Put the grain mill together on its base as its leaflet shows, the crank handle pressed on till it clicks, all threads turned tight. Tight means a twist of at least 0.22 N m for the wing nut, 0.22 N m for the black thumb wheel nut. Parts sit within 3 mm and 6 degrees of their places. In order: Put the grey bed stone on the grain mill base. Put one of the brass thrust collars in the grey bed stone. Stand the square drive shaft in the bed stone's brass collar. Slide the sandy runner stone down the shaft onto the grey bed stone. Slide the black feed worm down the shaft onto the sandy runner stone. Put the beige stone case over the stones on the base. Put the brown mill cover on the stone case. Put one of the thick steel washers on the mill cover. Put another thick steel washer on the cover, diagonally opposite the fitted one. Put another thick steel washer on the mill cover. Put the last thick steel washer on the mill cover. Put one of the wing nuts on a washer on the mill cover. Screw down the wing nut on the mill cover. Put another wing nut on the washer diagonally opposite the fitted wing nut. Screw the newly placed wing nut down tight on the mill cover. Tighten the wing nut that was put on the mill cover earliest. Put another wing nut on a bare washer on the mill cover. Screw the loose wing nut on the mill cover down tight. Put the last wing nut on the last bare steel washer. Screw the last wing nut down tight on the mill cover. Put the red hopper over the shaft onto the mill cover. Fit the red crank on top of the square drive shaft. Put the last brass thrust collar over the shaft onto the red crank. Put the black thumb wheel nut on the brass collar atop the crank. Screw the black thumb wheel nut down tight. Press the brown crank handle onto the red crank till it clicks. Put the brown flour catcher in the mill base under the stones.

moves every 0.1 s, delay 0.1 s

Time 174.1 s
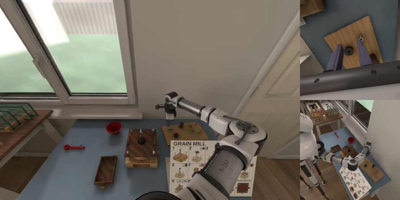C537 R536650377500600500504500600030e576574298

R518533513500497500500
R509525507
R502513502
R500504500
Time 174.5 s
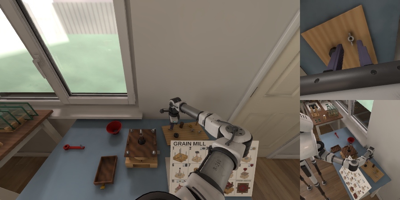C537 R543663382500600500500500600030e574580300

hold
R500500500
R500501500
R500507501
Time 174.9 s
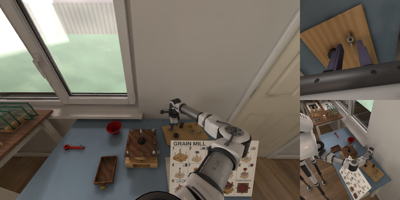C537 R543663381500600501500499600030e574580300

R500514501
R499519501
R500520500
R500516499
